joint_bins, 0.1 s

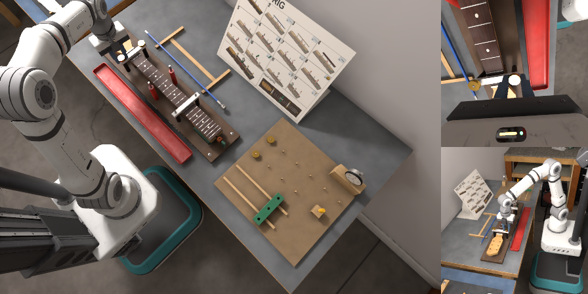R joints -43 12 105 0 63 139, 402 322 90, 0 0 -100, -100 9 0, 25. Torso joints 355. Camera 251 -363 891, 20 23 -95, 72 -70 -2

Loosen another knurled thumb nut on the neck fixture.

128 128 128 128 128 84 0 128
